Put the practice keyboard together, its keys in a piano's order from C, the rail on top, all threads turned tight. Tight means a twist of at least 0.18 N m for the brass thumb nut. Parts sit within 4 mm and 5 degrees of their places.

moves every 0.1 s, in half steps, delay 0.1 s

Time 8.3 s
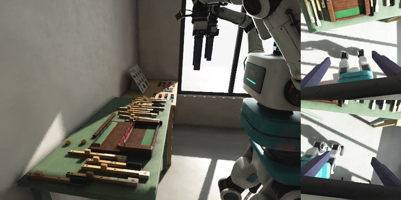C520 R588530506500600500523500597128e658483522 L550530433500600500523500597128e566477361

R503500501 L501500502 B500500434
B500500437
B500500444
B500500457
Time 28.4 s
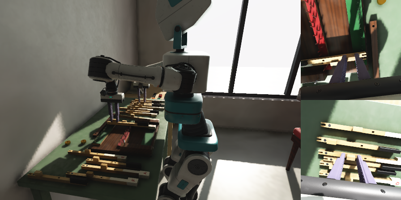C520 R480627581500600500598500482036e551545601 L444618474500600500401501517025e453527404

L500510500500500500511
L500504500
hold
hold
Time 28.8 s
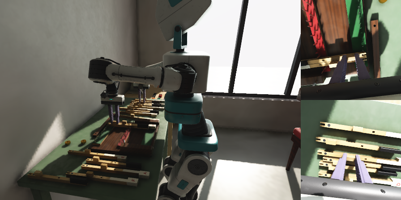C520 R480628581500600500598500482025e551545601 L444621474500600500401500517025e453529404

hold
hold
R500498500
R500486500
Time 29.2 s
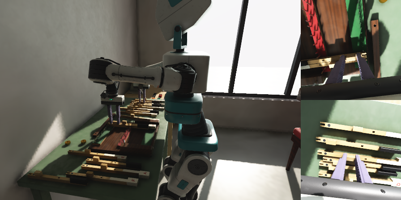C520 R480628581500600500598500482025e551545601 L444621474500600500401501517036e453529404

R500470500 L500498500
R499442498 L500486500
R498418494 L500470493
R493416468 L499460467506500501500
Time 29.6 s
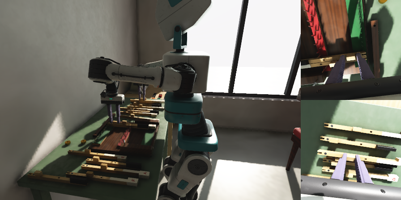C520 R480618581500600500598500482025e552544601 L444619474501600500401501517036e453528404

R490428437 L498458436511500498500e514472409
R482454411500500500500 L497468413515500497500
R478480399e435504493 L498482400515500497500
R480496393e423508486 L498492396514500496500
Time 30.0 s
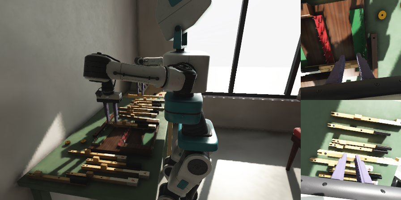C520 R477606566500600500598501482025e546543600 L444611459501600508401500517036e456523387

R480498393e416510479 L498494396514500496500
R480500393e416514474 L498498396515500497500
R480500393e413514467 L498500396515500497500
R478500392e409512457 L498500400512500497500
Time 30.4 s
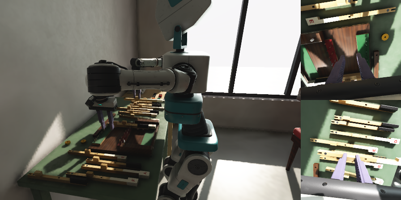C520 R472605543500600501598500482025e528545596 L443610437503598520401500517036e468527359

R480500393e408508448 L498500407511500498500
R478500395 L498500432506500498500
R480500393 L498500458502500499500
R478500395 L499500481
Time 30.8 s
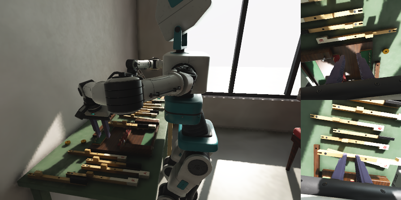C520 R467605519500600501598500482025e507547585 L442610419504596527402500517036e484532343

R478500395498498501500
R480500393
R480500393 L500500500
R480500393
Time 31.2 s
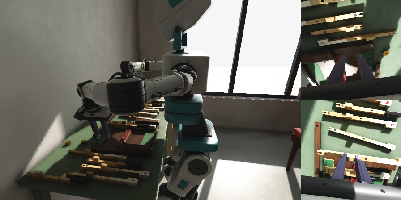C520 R463605496500600501598500483025e490548568 L442610418505596527402500517036e485532342

R479500396
R480506401
R482514411
R488522443
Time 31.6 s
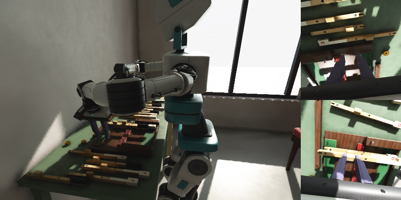C520 R458606474500600501598500483025e480548547 L442610418505596527401500517036e485532342

R495526474
R498518494
hold
hold
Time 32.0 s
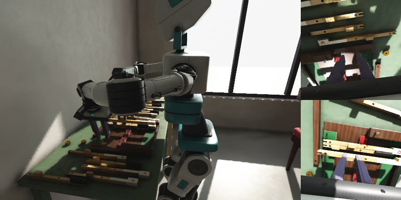C520 R457611468499600500598501483025e478550540 L442610418505596527402500517036e485532342

hold
R501512502
R501526504501500497500
R499530503
R500528500
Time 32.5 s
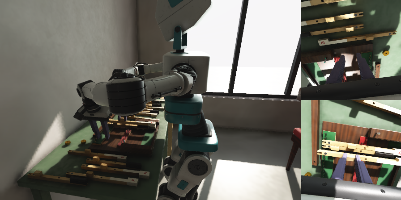C520 R457613468500600500598500483025e479552540 L442610418505596527401500517036e485532342

R502528499
R501526502
R501520502
R500512500500500500511
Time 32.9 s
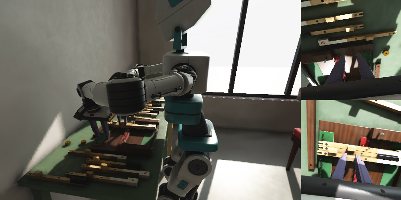C520 R457619469501600500599499483025e479555540 L442610418505596527401500517036e485532342

hold
R500502500
hold
R499498503 L499500503
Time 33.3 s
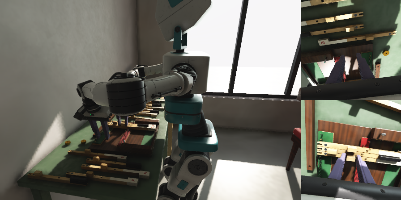C520 R457621469500600500599500483036e479555540 L442610418505596527401500517036e485532342

R500488507 L502500513
R502480521 L506500530
R504480553 L509500557
R505486588 L513500580e449484543
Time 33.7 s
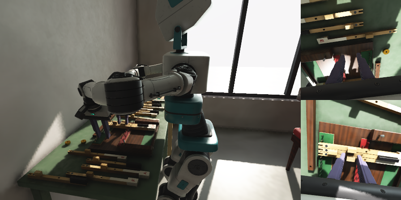C520 R457619471501600500599500483036e480554542 L443610421505596527402500517036e483532343

R506492607 L517500597498500501500e439476560
R508496610 L518500603
R509498612 L518498603
R508496613 L517498604500500500500
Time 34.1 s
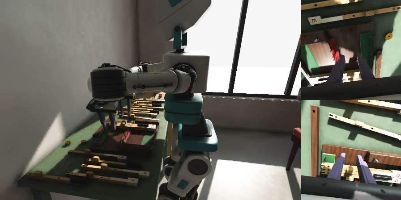C520 R459617492500600500599500483036e487553561 L446610441504597525402500517036e471528356

R508498613 L517500604497500499500
R508500613500502500500 L517500604
R509502612 L517500604e462488598
R509500612 L517498604501500502500
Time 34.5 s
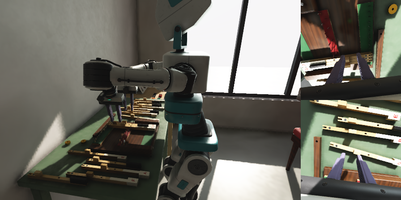C520 R461616517500600499598500482036e502551580 L450610464505597524402501517036e459527376

R508500613 L517498602499500503500
R508502613 L517500602498500501500
R507500611 L517500604
R507500611 L518500606
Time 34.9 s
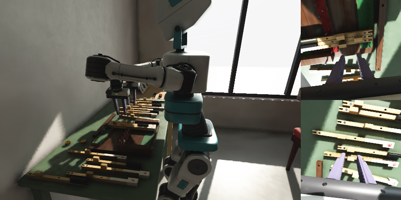C520 R463616541500600499598500482036e519548592 L454610486504597522402500517036e454525398

R508500613 L517502604500500500500
R509500612 L515504603498500501500
R508502613 L517508602
R507504611 L517514602
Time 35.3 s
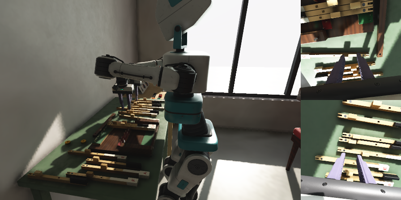C520 R465616566500600499598500482036e533546598 L458611509505598521402501517036e455528422

R508508605 L515526591499500503500
R507514597 L510538577
R505520569 L505540547
R502520535 L499532517
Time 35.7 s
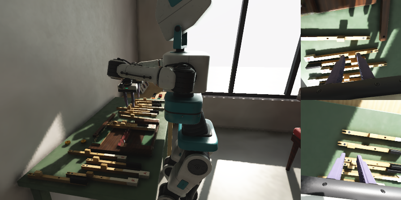C520 R466618589500600499598500482036e540545600 L462616529504598520402501517036e462534442

R501512512 L496518501
hold
hold
hold
